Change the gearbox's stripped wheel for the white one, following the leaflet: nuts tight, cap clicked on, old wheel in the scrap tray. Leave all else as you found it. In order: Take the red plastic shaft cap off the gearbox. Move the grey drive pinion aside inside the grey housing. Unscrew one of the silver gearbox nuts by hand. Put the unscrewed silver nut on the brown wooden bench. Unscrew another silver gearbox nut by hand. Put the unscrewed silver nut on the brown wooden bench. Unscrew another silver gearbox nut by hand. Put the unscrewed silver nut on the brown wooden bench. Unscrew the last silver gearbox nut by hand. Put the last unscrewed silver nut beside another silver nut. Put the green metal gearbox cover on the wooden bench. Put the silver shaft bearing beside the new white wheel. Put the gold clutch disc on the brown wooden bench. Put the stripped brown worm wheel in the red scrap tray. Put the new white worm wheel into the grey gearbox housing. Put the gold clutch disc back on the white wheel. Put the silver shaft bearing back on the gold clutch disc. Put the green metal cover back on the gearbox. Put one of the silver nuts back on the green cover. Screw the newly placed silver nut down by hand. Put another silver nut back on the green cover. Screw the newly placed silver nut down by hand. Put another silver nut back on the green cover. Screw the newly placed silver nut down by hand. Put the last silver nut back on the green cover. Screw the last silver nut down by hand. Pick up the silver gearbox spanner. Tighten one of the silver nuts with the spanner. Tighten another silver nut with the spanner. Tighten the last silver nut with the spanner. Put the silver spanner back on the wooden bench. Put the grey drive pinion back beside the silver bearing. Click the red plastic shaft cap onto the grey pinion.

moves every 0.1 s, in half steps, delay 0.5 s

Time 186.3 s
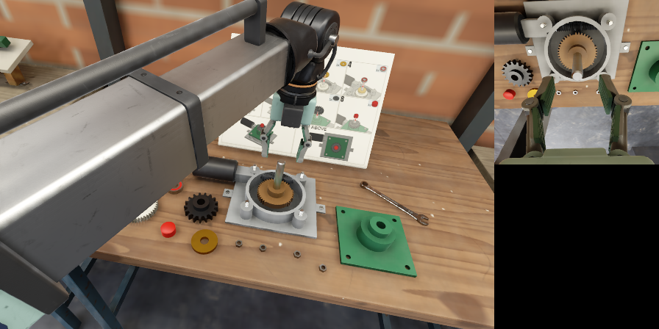C543 R526594354500600500599500485058e511540334

R500624500
R499602498
R499572498
R499542498
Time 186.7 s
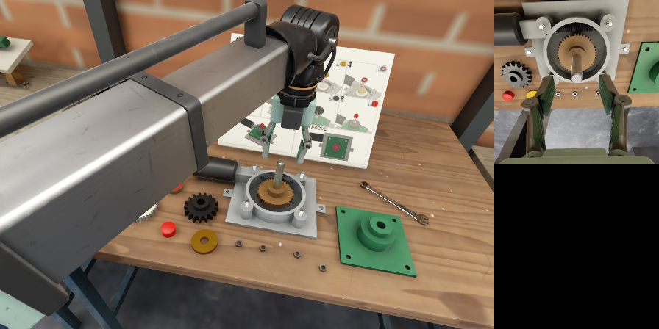C543 R526599354500600500599500485058e511544334

R500524500500500500460
R500512500500500500460
R500506500500500500460
R500502500500500500460
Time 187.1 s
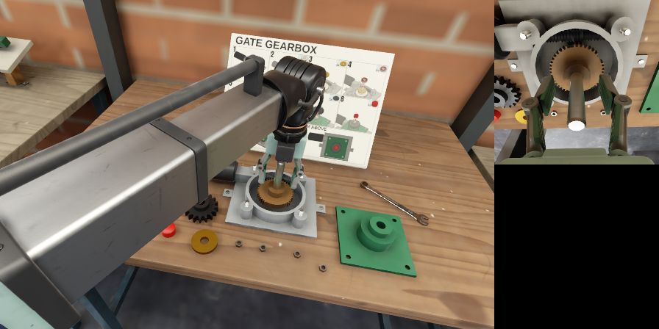C543 R526617354500600500599500485058e511559334

R500500500500500500490
R500500500500500500490
R500498500500500500490
R500490500
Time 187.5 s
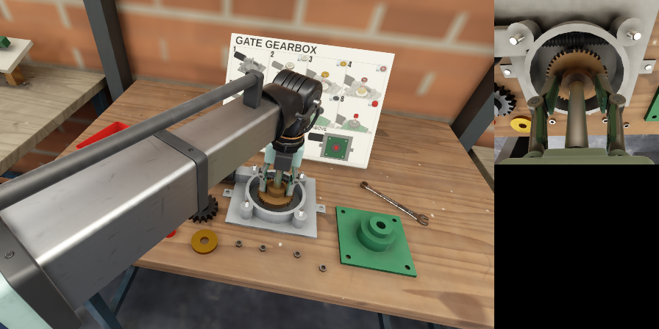C543 R526619354500600500599500485039e511562334

R500474500
R500444500
R500418500
R500398500
R500390500
R500388500
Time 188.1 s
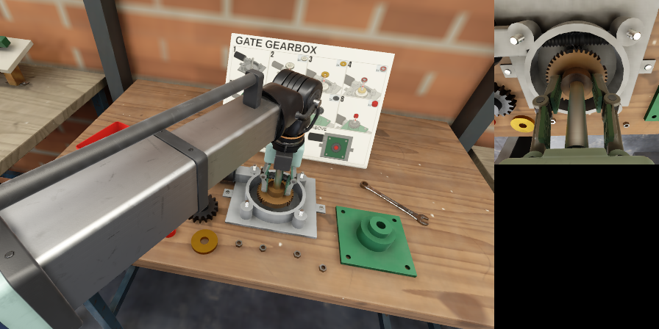C543 R526618354500600500599500485039e511560334

R496392501
R472416509
R440444519
R397472535
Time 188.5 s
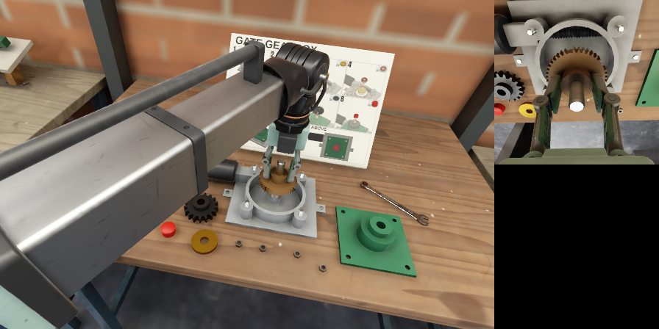C543 R526602354500600500599500485039e511548334

R367492546
R347506553
R339514556
R336518555
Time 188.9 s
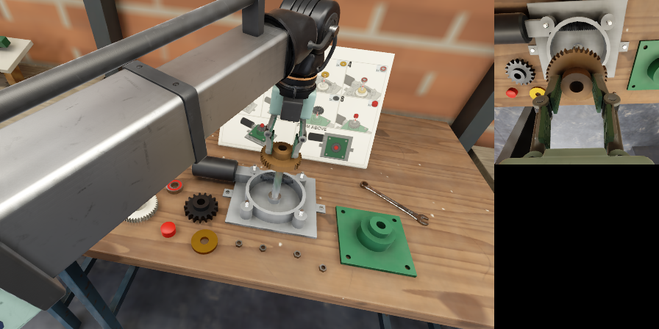C543 R521589355500600500599500485039e508535335

R336522555
R336524555
R336528555
R336530555
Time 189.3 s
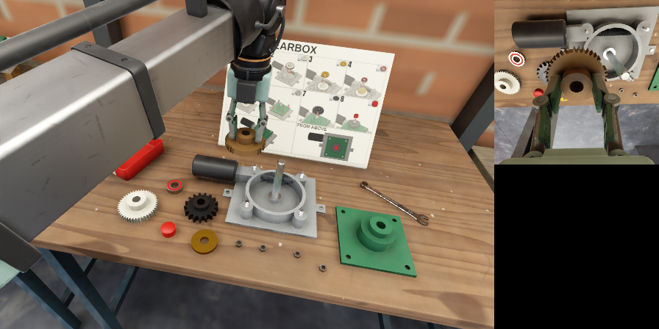C543 R497589364500600500599500485039e488535341

R338532554
R339536556
R341542555
R342548553
